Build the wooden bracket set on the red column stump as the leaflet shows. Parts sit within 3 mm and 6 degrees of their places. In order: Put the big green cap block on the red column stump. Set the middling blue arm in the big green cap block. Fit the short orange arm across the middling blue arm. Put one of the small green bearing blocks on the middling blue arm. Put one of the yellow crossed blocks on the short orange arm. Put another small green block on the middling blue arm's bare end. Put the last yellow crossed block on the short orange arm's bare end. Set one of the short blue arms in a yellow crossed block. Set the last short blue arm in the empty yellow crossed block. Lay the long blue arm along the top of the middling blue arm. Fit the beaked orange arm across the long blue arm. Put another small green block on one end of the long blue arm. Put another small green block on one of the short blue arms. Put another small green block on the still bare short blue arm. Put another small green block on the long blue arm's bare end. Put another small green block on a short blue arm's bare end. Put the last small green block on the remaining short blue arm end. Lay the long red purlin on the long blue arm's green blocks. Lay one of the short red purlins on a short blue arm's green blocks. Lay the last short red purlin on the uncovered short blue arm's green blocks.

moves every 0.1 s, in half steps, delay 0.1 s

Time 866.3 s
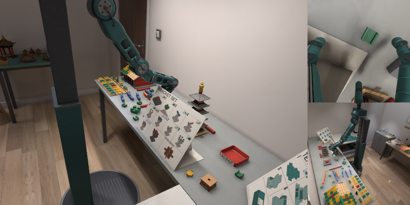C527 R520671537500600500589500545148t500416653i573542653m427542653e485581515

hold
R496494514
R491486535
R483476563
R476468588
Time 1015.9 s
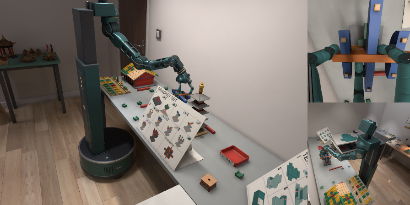C527 R559645572503600494401504515065t500442652i549528653m493504649e484603610

Rt500496501i505503500m495503503
Ri503502500m497502502
Rt500501501m499501502
hold
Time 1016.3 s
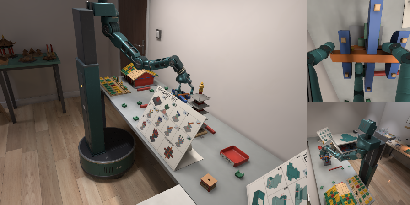C527 R559646572503600494401504515078t500435652i555532652m488507651e484603610

hold
R500490500
R500480500
R500468500
R499464502
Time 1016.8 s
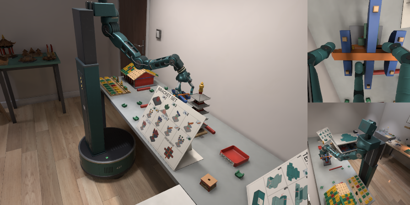C527 R559643572503600494401504515078t500436653i555532652m488507653e484603610

R500468500
R500478500
hold
hold
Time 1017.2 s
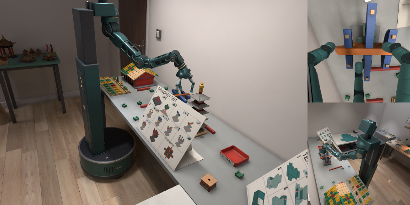C527 R559637572503600494401504515078t500436653i555532652m488507653e485601609

hold
R495478502t500510500i495497500m483510500
R484460507t500516500i490494500
R455468518502502501500t500515500i489494500
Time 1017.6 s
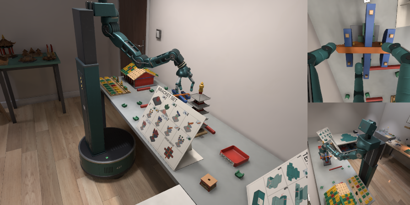C527 R558633572503600494401504515078t500441653i553530652m481511653e485601609

R424486533t500512500i489494500
R399496544502502501500t500512500i489494500
R383500549503504502500t500512500i490494500
R376506549t500507500i490494500
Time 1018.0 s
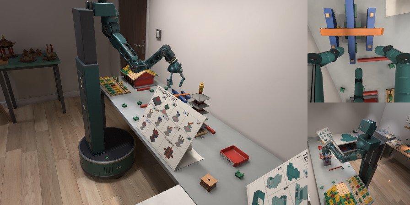C527 R543630578503600494401504516067t500456653i541524652m471517653e478611612

R373512546503506504500t500506500i491495500
R372522536504510505500i496498500
R372532527505512503500t500501500m501499500
R374542516503516502500t500501500i498499500m500500499
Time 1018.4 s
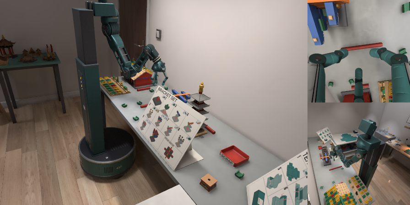C527 R513633588502600496403503523053t500465653i531518652m471517653e461625619

R376550508503520502500
R379558499505524503500
R384566490503528504500
R386568486501532503500m500500501
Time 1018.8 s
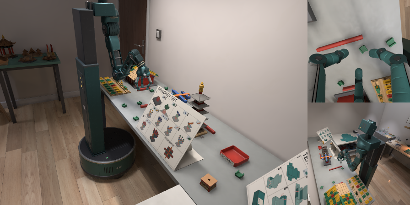C527 R486645589502600498408502538051t500466653i529517652m471517652e440635628

R387568485502534501500
R394568484502534501500
R405564485501530503500
R435556489501520503500
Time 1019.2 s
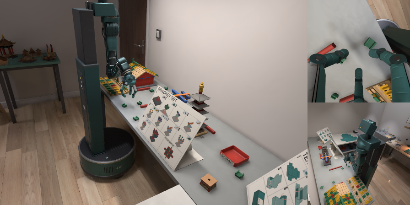C527 R462660586501600500420501560051t500466653i529517652m471517653e424638645

R467548493
R488528498
R496510500499500502500
hold
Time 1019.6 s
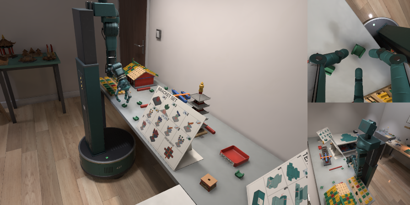C527 R455668585501600500424500565051t500466653i529517652m471517653e421637653

hold
R501512498
R501526498
R502534501
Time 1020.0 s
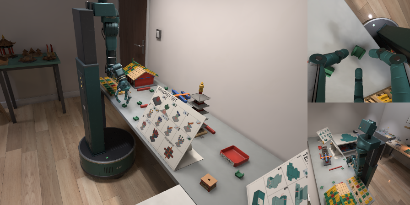C527 R455669585500600500424500565051t500466653i529517652m471517653e421637653

R502536501
R500532500
R500526500
R500516500
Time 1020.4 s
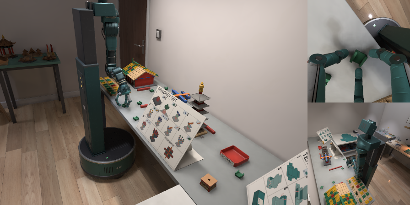C527 R455676585500600500424500565051t500466653i529517652m471517653e420637656

hold
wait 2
Rt500506500i496497500m505497500
Rt500512500i491495500m510494500
Rt500512500i490494500m510494500
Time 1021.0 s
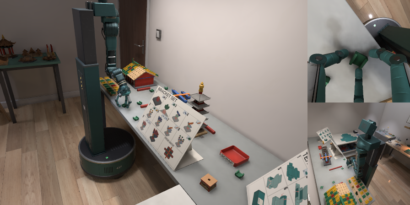C527 R455678585500600500424500565049t500467653i528516652m472516653e420637656

Rt500503499i497498499m504498498
Rt500504498i494497498m506496497
hold
Rt500505499i493496498m507496498
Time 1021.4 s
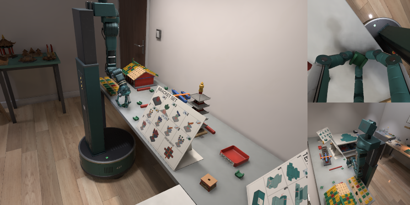C527 R455678585500600500424500565034t500476653i523513652m478513653e420637656

hold
hold
hold
R500482500
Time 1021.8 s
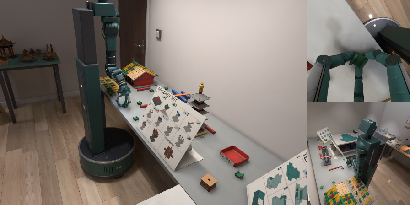C527 R455678585500600500424500565031t500478652i522513652m479512652e420637656

R504462500500498500500
R521454500500494500500
R541454500500486500500
R572452502500474500500
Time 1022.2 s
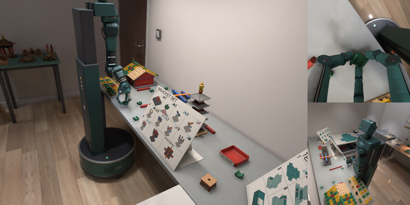C527 R457672585500600500422500563031t500478652i522513652m479512652e421637654

R602450502500466500500
R618448502500462500500
R620448503500460500500
R622446504500458500500
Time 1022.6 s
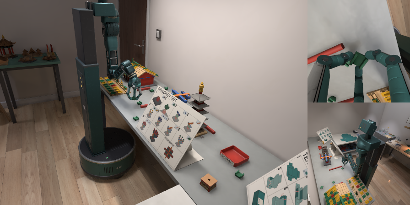C527 R477661585500600499410500543031t500478652i522513652m479512652e428637639

R622446504501458498500
R620446503501458498500
R620446503500458500500
R620444503500460500500
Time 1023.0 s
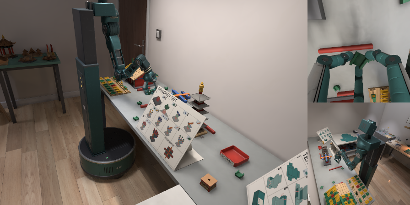C527 R504649586499600499401500513031t500478652i522513652m479512652e448632624

R620444503499460497500i493497498m507497498
R615448503499460497500i493497498m508497498
R608452504500462500500i493497498m508497498
R588466503500470500500i493498497m507497497
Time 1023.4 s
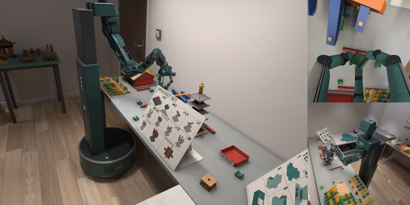C527 R530637587500600498402499482031t500478652i522513653m479512653e469619614

R564482501499478497500i493498497m507497497
R535506499499488497500i493498497m507497497
R516522500i493498498m507498497
R504520500i493498498m507498497
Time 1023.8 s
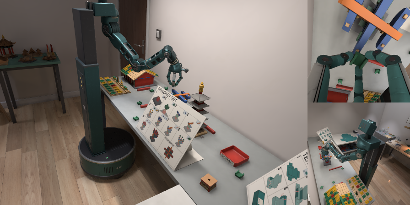C527 R545633587499600498406499465031t500478652i522513652m479512653e480609611

Ri493498498m508498497
Ri493498497m507498497
R500500500500498500500t500502499i493498498m507498498
Ri493498498m507498498
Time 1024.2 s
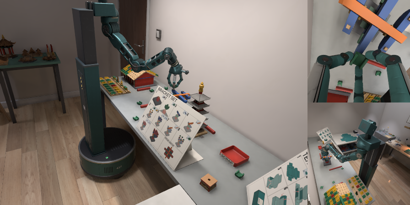C527 R546636587500600498406499465031t500478652i522513652m479512652e479609612

Ri493498498m508498498
Ri492498497m508498497
R498504499i492498497m508498497
R498510499i493498497m508498497
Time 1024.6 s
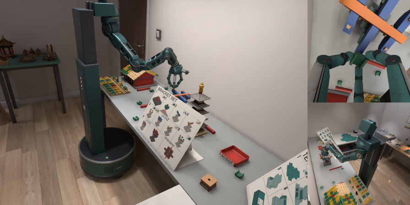C527 R546636587500600498407499464031t500478652i522513652m479512653e479609612

R500512500i493498498m508498497
R500510500i493498498m508498497
R500508500i493498498m508498497
R500506500i493498497m508498497
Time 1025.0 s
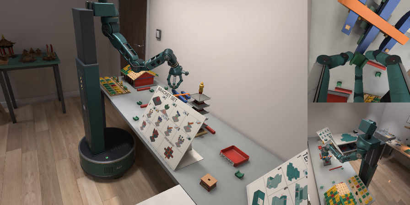C527 R545638587500600498407499464031t500478652i522513652m479512652e479610612

R500506500i493498497m508498497
R499508502i493498497m508498497
R499510502i493498498m508498497
Ri493498498m508498497
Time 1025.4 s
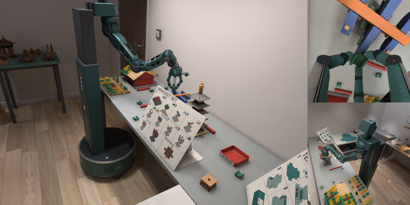C527 R545639587500600498407499464031t500478652i522513652m480512652e478611612

Ri493498498m508498497
Ri493498498m508498497
R500500500i493498498m508498497
Ri493498499m507498498
Rt500501500i497499499m503499499
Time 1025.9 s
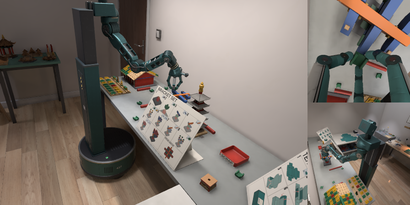C527 R545640587500600498407499464031t500478652i522513652m480512652e478611613

Rt500499500i500500499m499500500
Ri501501500
Rt500498500i502501500m499501500
Rt500497500i502501500m498501500
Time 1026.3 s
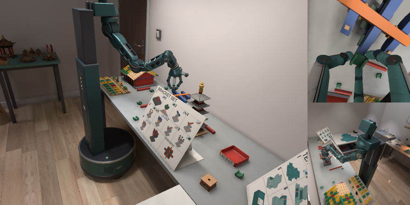C527 R545640587500600498407499464033t500477652i523513652m478513653e478611613

Rt500496500i503502500m497502500
Rt500491500i506504500m493504500
Ri505503500
Ri503502500
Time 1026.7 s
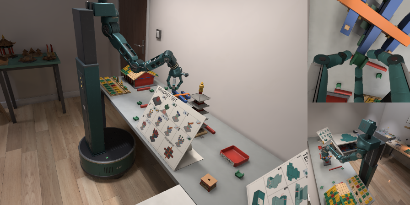C527 R545640587500600498407499464039t500473652i525515652m476514653e478611613

hold
hold
hold
R500494500e501492498
R500480500e501478498
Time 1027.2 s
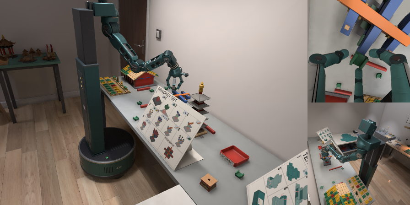C527 R545640587500600498407499464051t500467652i529517652m471517653e478611613

R500462500e501464498
R500452500e501456498
R500448500e502454497
R500454500e501458498
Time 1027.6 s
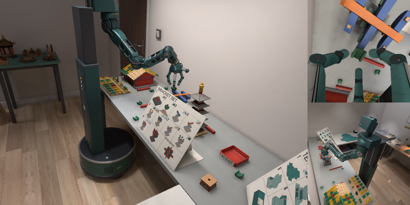C527 R546631587500600498407499464051t500467652i529517652m471517653e478604612

R500462500e500460500
R500472500e496464503
Re496478503
hold
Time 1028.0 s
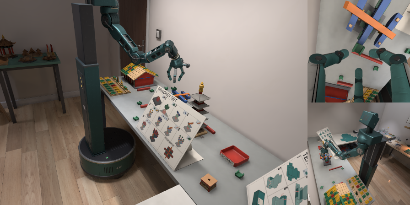C527 R546624587500600498407499464051t500467652i529517652m471517653e478595612

hold
hold
hold
R485498519503500499500t500502500i498499500m503499500
R466498540503498499500t500503500i496498499m505497499
